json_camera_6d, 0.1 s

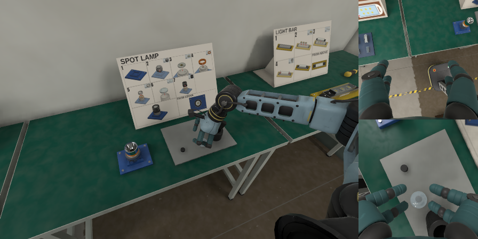R 72 73 675, -37 63 69, 7 -72 69, 36, tips 19 -27 111, 19 26 111, -19 26 112, -19 -27 112. L -458 182 184, -4 33 94, 98 -14 10, 112, tips 19 66 131, 19 -66 131, -19 -66 131, -19 66 131. Base. Head -23 46. Camera 581, 0 -69 -72
{"right": {"position": [0.072, 0.073, 0.675], "rotation": [-0.928, -0.299, -0.222, 0.066, -0.718, 0.693], "gripper": 0.036, "thumb": [0.019, -0.027, 0.111], "index": [0.019, 0.026, 0.111], "middle": [-0.019, 0.026, 0.112], "ring": [-0.019, -0.027, 0.112]}, "left": {"position": [-0.458, 0.182, 0.184], "rotation": [-0.167, -0.932, 0.322, 0.985, -0.143, 0.097], "gripper": 0.112, "thumb": [0.019, 0.066, 0.131], "index": [0.019, -0.066, 0.131], "middle": [-0.019, -0.066, 0.131], "ring": [-0.019, 0.066, 0.131]}, "base": [0.000, 0.000, 0.000], "head": [-0.400, 0.802]}

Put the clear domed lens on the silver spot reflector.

{"right": {"position": [0.071, 0.085, 0.688], "rotation": [-0.926, -0.322, -0.199, 0.100, -0.716, 0.691], "gripper": 0.032, "thumb": [0.019, -0.024, 0.110], "index": [0.019, 0.022, 0.109], "middle": [-0.019, 0.023, 0.110], "ring": [-0.019, -0.023, 0.110]}, "left": {"position": [-0.458, 0.182, 0.184], "rotation": [-0.167, -0.932, 0.322, 0.985, -0.143, 0.097], "gripper": 0.112, "thumb": [0.019, 0.066, 0.131], "index": [0.019, -0.066, 0.131], "middle": [-0.019, -0.066, 0.131], "ring": [-0.019, 0.066, 0.131]}, "base": [0.000, 0.000, 0.000], "head": [-0.400, 0.802]}
